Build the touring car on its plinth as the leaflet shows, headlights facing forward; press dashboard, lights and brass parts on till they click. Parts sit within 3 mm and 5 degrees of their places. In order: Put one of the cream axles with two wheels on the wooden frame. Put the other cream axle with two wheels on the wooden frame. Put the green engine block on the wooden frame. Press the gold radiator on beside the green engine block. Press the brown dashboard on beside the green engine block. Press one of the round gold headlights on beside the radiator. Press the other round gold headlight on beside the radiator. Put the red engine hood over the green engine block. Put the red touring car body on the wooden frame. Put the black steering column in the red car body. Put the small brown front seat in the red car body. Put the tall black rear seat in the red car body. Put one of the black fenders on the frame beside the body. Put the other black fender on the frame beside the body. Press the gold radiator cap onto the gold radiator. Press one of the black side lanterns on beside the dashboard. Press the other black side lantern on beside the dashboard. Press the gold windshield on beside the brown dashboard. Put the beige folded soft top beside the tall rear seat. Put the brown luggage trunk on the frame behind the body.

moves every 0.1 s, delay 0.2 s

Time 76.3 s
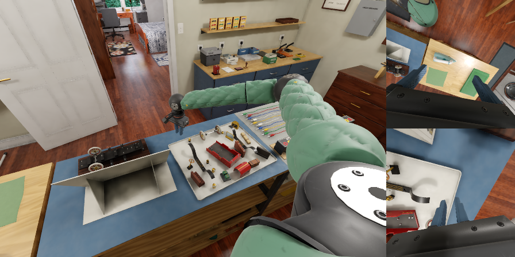C542 R485671432499600501421499561020e594575387 L309535222500600500417500445110e356506107 E466541

R562498522500517500500
R559500520499516499500
R554503518500514499500
R543511515500511500500
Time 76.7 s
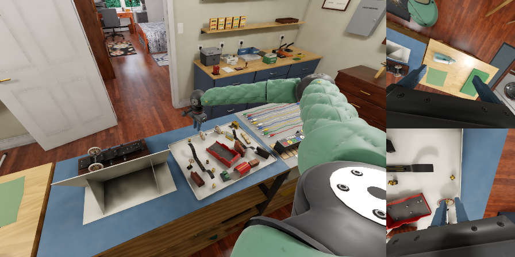C542 R511671441499600500439499579020e611572380 L308535222500600500417500445110e356506107 E466541

R535519512500509500500
R523522508500507500500
R514518504
R506509501501502500500
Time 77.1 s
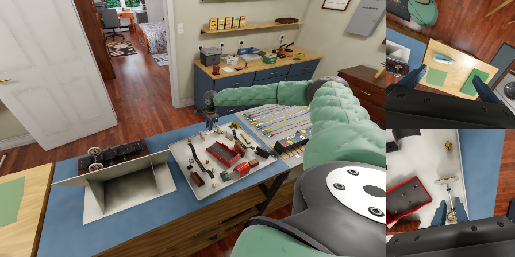C542 R528677447500600500452500588020e619572376 L308535222500600500417500445110e355506107 E466541

hold
R501498499500500500500
hold
hold
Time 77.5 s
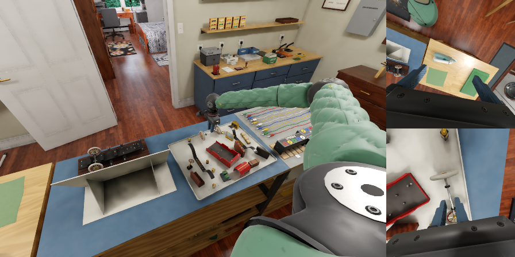C542 R530681448500600500455500589020e620574375 L308535222500600499417500445110e356506107 E466541

hold
hold
R500499500
hold
R500498499
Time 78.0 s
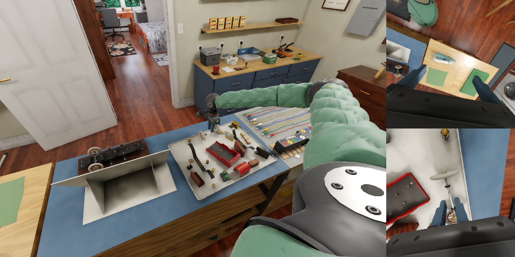C542 R530681448500600500454500589020e620574375 L308535222500600499417500445110e356506107 E466541

hold
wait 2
R501507499
R500514500e488506506
R500514500e488506506
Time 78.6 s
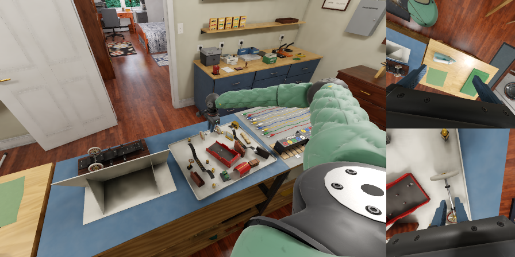C542 R530681448500600500454500589020e620574375 L308535222500600499417500445110e356506107 E466541

R500509500e492503504
R501505498
hold
hold
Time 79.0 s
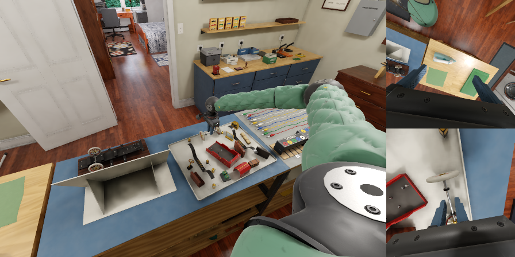C542 R530687448500600500454500589020e618575376 L308535222500600499417500445110e356506107 E466541

R501498499500500500480
hold
hold
hold
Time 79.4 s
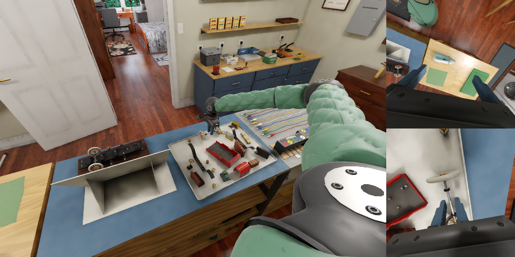C542 R530687448500600500454500589020e618575376 L308534222500600500417500445110e356506107 E466541

hold
hold
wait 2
R496489498500502500500
R489478496500505500500
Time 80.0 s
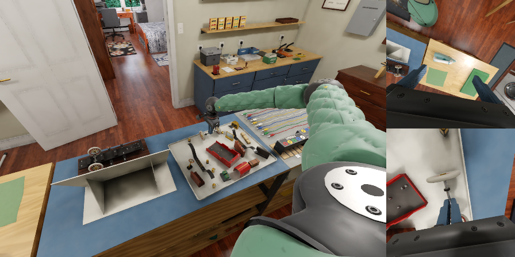C542 R530687448500600500454500589004e618575376 L308534222500600499417500445110e356506107 E466541

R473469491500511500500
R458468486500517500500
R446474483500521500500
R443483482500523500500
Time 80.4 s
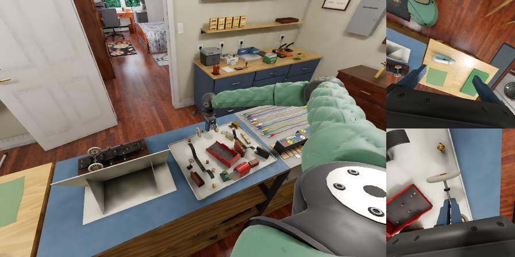C542 R522678446500600500465500594004e617573377 L308534222500600499417500445110e355506107 E466541

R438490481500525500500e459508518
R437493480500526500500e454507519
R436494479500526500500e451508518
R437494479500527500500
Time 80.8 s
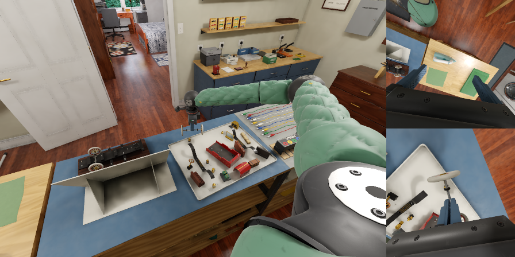C542 R497672439500600500499500600000e606575383 L308535222500600499417500445110e356506107 E466541

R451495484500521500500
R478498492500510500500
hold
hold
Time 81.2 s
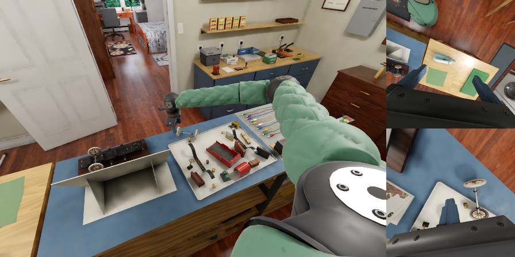C542 R474670431501600500531500595000e589578389 L309535221501600499417500445110e357506106 E466541

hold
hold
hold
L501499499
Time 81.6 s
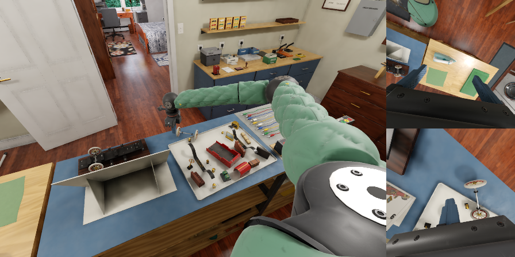C542 R474670432501600500532500595000e587578389 L309534222500600500417500445110e356506107 E466541

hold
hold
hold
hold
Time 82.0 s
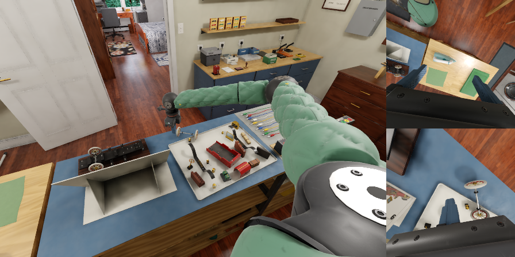C542 R474670432501600500532500595000e588578389 L309535221501600500417500445110e357506106 E466541

R509496506
R517496513500499500500
R527504522500499499500
R534514528500498499500
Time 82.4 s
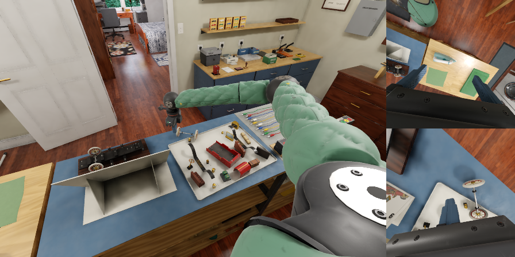C542 R476669433501600500531500595000e588578389 L309535221500600500417500445110e357506106 E466541

R534520528500498499500
R529521523500498499520
R519519515
R512516509
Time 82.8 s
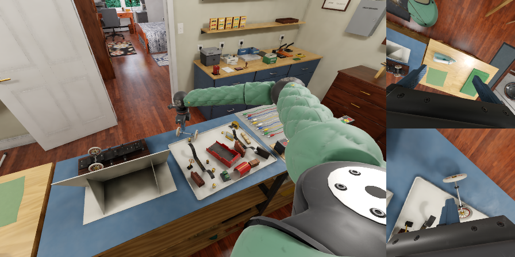C542 R488676444502600499529500596000e593579387 L309535222500600500417500445110e356506107 E466541

R505508504
hold
hold
hold
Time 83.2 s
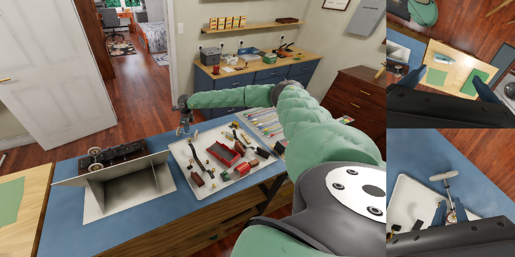C542 R492682448503600499528500596020e593581386 L309535221500600500417500445110e356506106 E466541

R502499499
hold
hold
hold
R501507499
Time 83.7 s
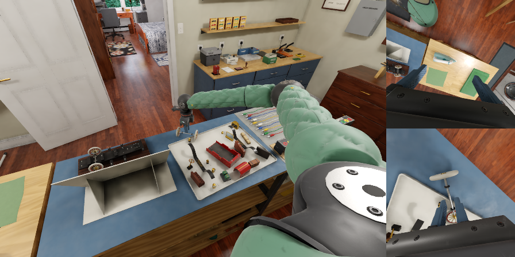C542 R493681447503600500528500596020e593581386 L309535221500600500417500445110e356506106 E466541

R501514499499500500500
R501514499
R501509500
R501504500
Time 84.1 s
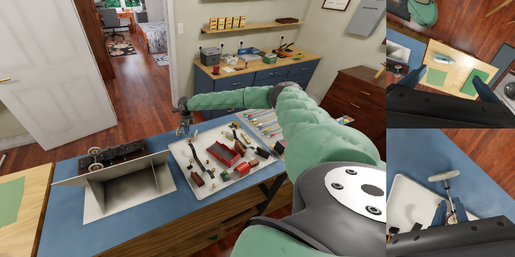C542 R493686447503600499528500596020e592583386 L309535221500600500417500445110e356506107 E466541

hold
hold
R501498499500500500480
hold
hold
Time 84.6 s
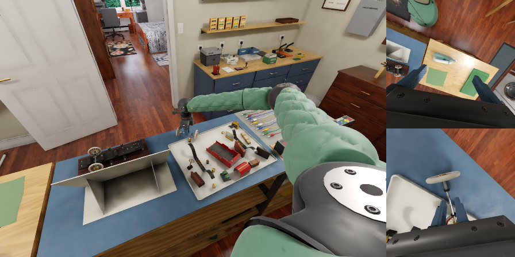C542 R493687447503600499528500596020e591584386 L309535221500600500417500445110e356506106 E466541

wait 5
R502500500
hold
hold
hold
